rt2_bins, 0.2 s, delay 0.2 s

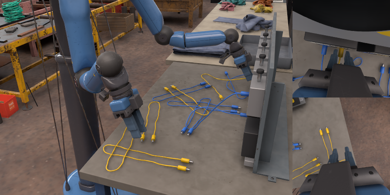R 408 -441 172, 37 -3 -93, -8 -100 0, 24. L 679 308 77, 49 0 -87, 1 -100 0, 24. Base. Camera 732 -1136 681, -35 82 -46, 93 37 -4

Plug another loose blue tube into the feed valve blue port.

0 128 128 128 128 128 128 189 116 124 134 128 128 128 189 128 128 128
